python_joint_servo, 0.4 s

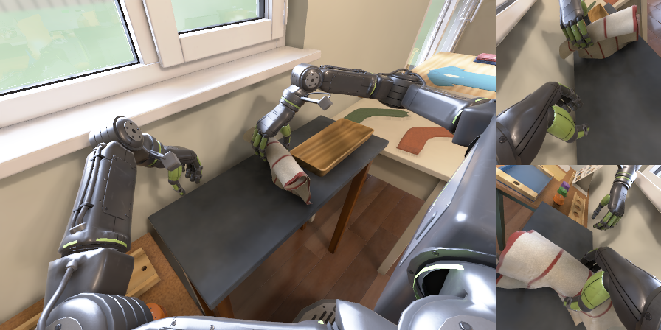R joints 80 40 -72 100 94 -67 -16, 478 -73 128, 0 -1 -100, 29 96 -1, 56, tips 16 5 124, 21 77 126, 4 76 126, -12 76 122, -28 73 109. L joints 78 42 -65 79 102 -76 -41, 547 175 129, 0 0 -100, -26 96 0, 34, tips 15 -22 124, 21 -71 125, 4 -71 125, -12 -72 121, -28 -74 109. Torso joints 401. Base. Camera 133 339 532, 57 -51 -64, -69 -72 -4
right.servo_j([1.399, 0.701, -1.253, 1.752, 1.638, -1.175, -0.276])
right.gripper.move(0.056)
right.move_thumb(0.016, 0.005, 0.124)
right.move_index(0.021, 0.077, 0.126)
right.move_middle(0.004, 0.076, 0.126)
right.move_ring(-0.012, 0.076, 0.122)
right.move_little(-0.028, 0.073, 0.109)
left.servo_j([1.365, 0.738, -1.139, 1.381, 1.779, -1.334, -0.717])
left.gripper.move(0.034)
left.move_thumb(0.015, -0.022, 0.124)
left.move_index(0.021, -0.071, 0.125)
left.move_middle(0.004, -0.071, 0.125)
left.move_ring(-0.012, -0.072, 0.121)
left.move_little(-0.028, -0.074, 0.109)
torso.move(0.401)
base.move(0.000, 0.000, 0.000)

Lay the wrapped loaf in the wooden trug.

right.servo_j([1.446, 0.909, -1.250, 1.906, 1.570, -1.161, -0.008])
right.gripper.move(0.041)
right.move_thumb(0.016, 0.017, 0.124)
right.move_index(0.021, 0.072, 0.125)
right.move_middle(0.004, 0.072, 0.125)
right.move_ring(-0.012, 0.075, 0.122)
right.move_little(-0.028, 0.071, 0.109)
left.servo_j([1.366, 0.738, -1.139, 1.380, 1.779, -1.335, -0.717])
